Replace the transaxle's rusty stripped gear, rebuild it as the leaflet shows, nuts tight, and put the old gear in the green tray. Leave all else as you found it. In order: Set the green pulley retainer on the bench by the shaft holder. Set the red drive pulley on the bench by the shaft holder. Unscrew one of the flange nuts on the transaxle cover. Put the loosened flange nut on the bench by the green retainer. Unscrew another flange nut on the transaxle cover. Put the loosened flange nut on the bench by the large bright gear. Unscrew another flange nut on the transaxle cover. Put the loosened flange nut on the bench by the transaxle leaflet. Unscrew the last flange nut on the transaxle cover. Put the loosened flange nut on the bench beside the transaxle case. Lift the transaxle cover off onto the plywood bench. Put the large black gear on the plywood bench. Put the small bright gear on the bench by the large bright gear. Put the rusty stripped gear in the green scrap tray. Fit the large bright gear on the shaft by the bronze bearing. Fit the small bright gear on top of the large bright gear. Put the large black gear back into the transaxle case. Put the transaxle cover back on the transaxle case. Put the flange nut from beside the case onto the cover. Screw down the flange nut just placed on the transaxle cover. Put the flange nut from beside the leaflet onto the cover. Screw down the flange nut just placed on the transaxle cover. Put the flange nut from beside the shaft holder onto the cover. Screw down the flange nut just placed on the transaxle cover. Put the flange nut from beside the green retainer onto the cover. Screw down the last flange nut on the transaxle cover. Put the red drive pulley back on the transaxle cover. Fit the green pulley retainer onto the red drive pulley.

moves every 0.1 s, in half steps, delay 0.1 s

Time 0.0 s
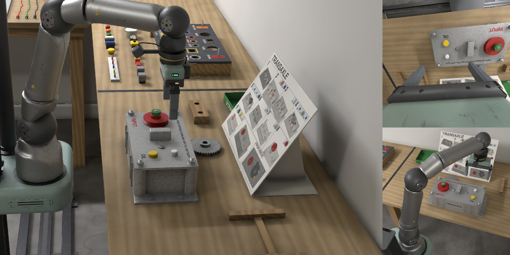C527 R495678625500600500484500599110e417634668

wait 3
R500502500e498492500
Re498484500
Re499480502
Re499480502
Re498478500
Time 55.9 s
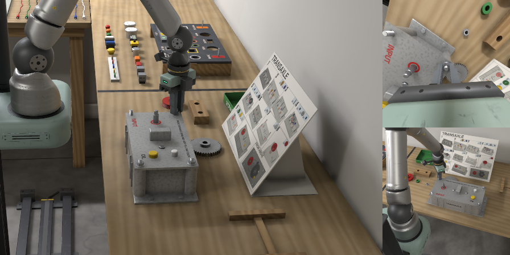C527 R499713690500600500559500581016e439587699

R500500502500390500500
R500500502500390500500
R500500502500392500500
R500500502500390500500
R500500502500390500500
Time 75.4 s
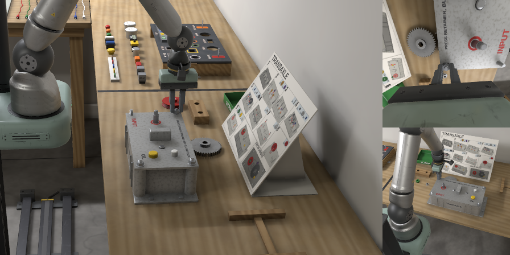C527 R499712690500600500405500470016e440586681

R500498502500388500500
R500498502500394500511
R500498502500434500500
hold
R500502498500498500500
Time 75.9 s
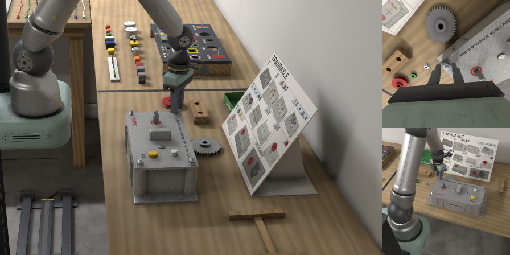C527 R499711691500600500457500410027e441586674

R500502500500508500500
R500500500500550500500
R500500500502592500500
R500500500500610500500
R500500500500614500500
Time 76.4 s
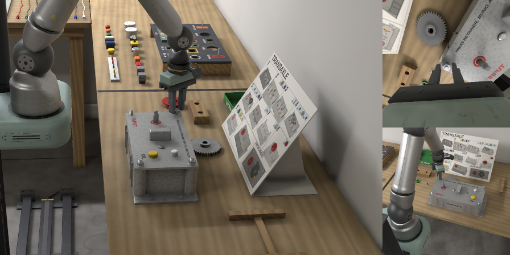C527 R499712691500600501421500438027e440586676

R500500500500614500500e497496536
R500500498500612500500
R500500500500612500500
R500500500500614500500
R500500500500614500500
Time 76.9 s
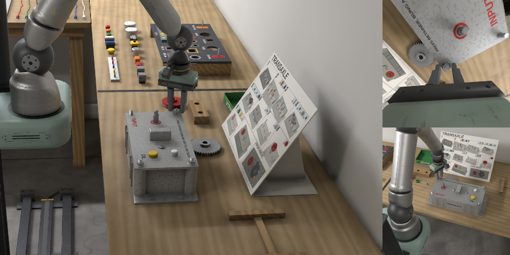C527 R499712691500600500409500541027e439585685

R500500500500614500500
R500500500500612500500
R500500500500612500500
R500500500500614500500
R500500500502614500500
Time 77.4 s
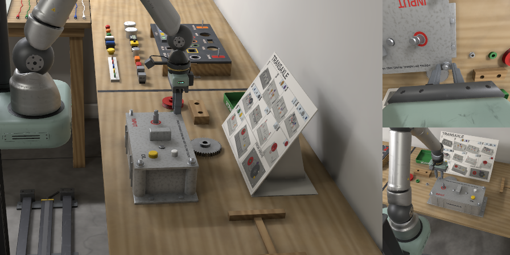C527 R499712691500600500495500600027e439585692

R500500500502612500500
R498500499500612500500
R500500500500612500500
R500500500500614500500
R500500500500614500500
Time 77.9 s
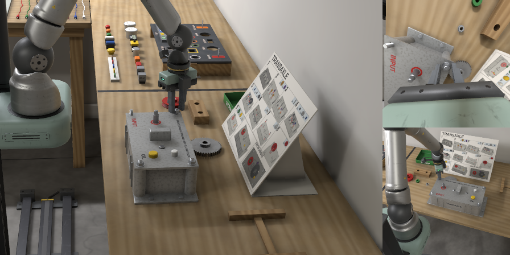C527 R499712691500600500580500560027e438587700

R500500500500612500500e498512542
R500502500500612500500
R500502500500614500500
R500500498500614500500
R500500500500604500500
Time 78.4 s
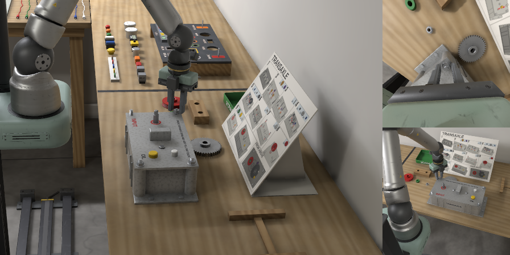C527 R499712690499600500584500447027e438590711

R500500502500564500500
hold
R500500500500502500500
hold
R500500500500500500473
hold
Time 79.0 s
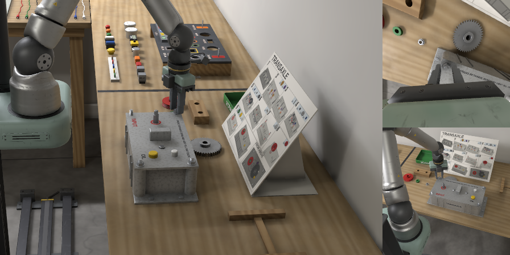C527 R499712691499600500557500418027e438592717

hold
hold
R500500500500492500500
R500500500500450500500
R500500500500406500500
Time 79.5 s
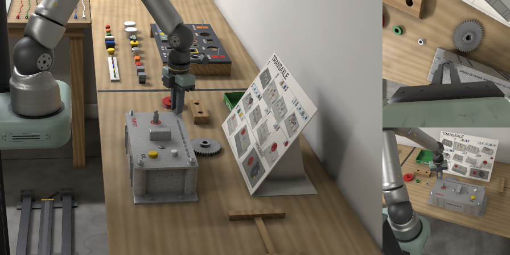C527 R499712691499600500559500419016e438592716

R500500500500388500500
R500500500500386500500
R500500500500386500500
R500500500500386500500
R500500500500384500500
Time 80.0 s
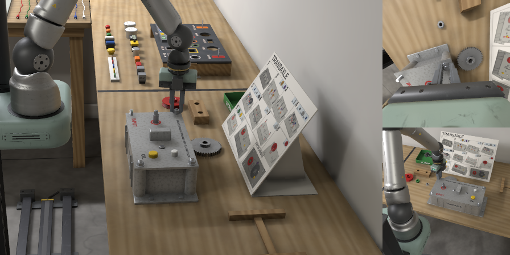C527 R499712691500600499600500507016e438588705

R500500500500384500500
R500500500500386500500
R500500500500386500500
R500500500500384500500
R500500502500386500500
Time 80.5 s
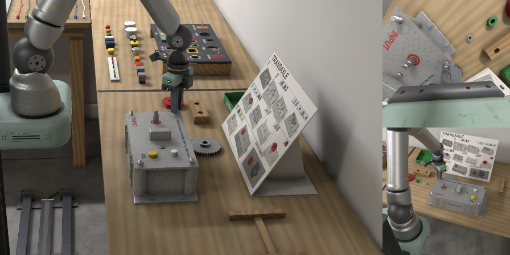C527 R499712691501600500538500592016e438586695

R500500502498386500500e503498481
R500500502498384500500
R500500502500386500500
R500500502500386500500
R500500502500384500500
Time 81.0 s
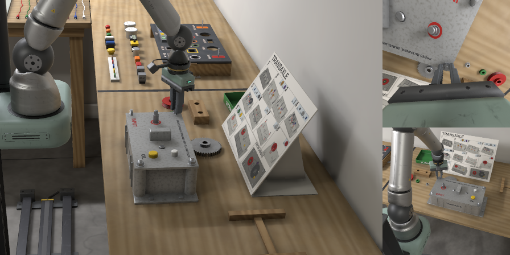C527 R499712690500600500435500576016e439585688

R500500502500384500500
R500500502500386500500
R500500502500386500500
R500500502500384500500
R500500502500384500500
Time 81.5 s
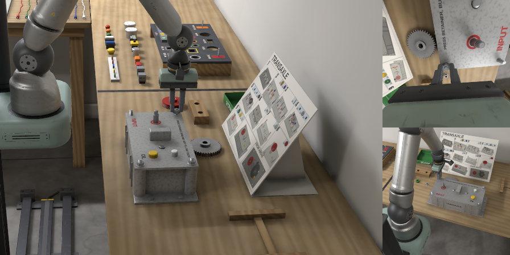C527 R499711690500600500403500475016e440585680

R500500502500386500500
R500498502500394500500e499502482
R500494502500434500500
R500492502
R500494502
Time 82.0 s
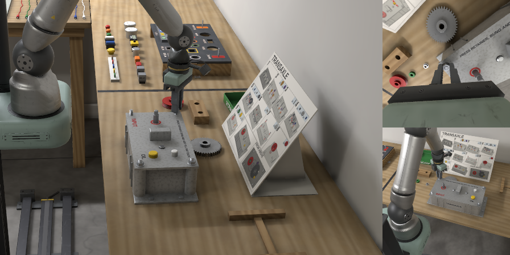C527 R499711690499600500464500407016e440586674

hold
hold
R500482500502524500500
R500468502502546500500
R508470506500552500500
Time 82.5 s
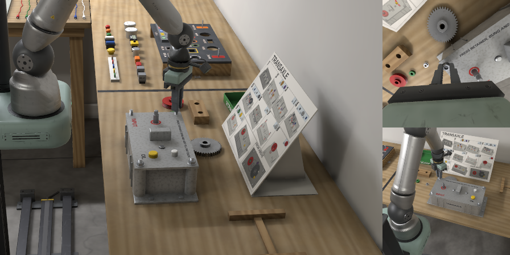C527 R499709691499600500458500409016e438585675

R517484512500554500500
R528502520500564500500
R536516528500574500500
R542524528500578500500
R540528529500582500500
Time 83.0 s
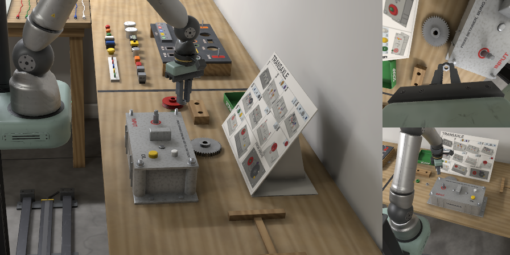C527 R504705694500600501419500441016e441586680

R538532528500584500500
R538536528500584500500
R535540524500582500500
R530544521500582500500
R523548517500582498500
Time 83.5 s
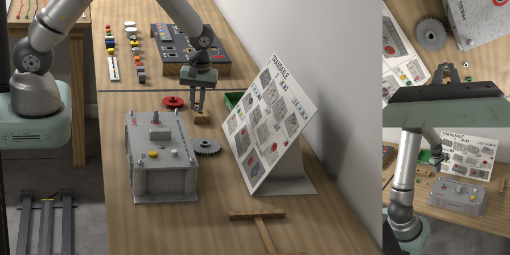C527 R516716703500600500403500524016e452594689

R517552512500584498500
R513554509502582500500
R508554506502580500500
R505546503500568500500
R502536501500554500500
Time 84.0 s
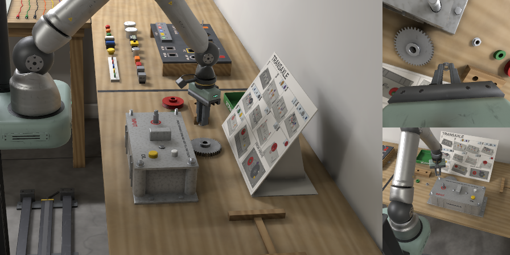C527 R520729706500600501443500582016e461603700

R500526500500542500500
R498518500500532500500
R500512500500518500500
R500508500500506500515
hold
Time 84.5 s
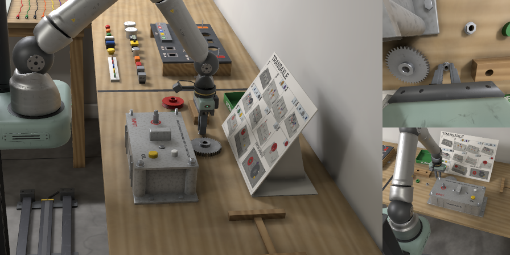C527 R521737706500600500484500599016e464608704

hold
hold
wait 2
R500484500500514500500
R499466496500530500500e479484516
R498448482500548500500
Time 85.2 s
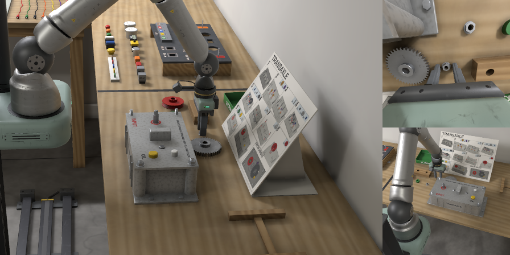C527 R521736706500600500489500599031e463607705

R497438466500566500500
R494440442500576500500
R492450426500582500500
R492460418500584500500
R491464414500582500500
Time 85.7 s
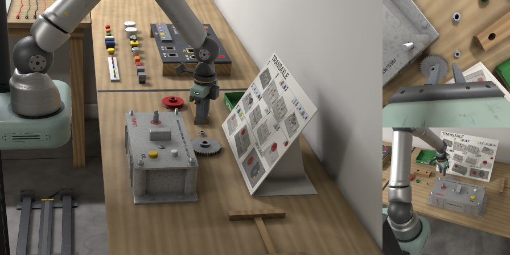C527 R519721694501600500550500587031e455599705

R490470412500582500500
R490474410500582500500
R490476410500582502500
R489478408500582502500
R489482408498582500500
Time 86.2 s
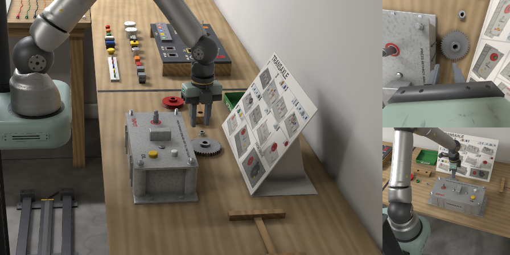C527 R517713670500600500597500525031e453597701

R489482408498582500500
R491482407500582500500e522516488
R491484407500582500500e526520487
R489484408500582500500e529522482
R489486408500582500500e530524478
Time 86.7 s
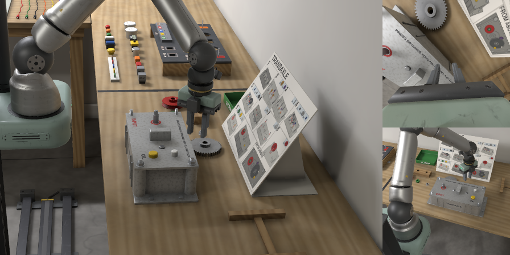C527 R514707644500600500585500448031e459600697

R491490407498584500500
R492496411498580500500
R493506430500564500500
R494512452500546498500
R497510478500524498500
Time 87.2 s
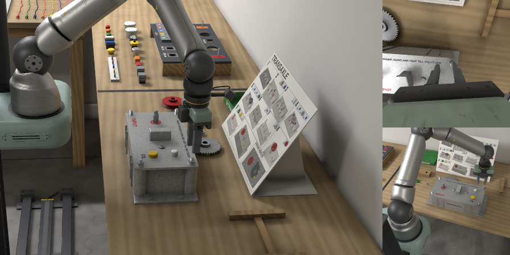C527 R511706620499600500527501404031e468609689

R499504494500508500500
hold
hold
R500512502
R500522502
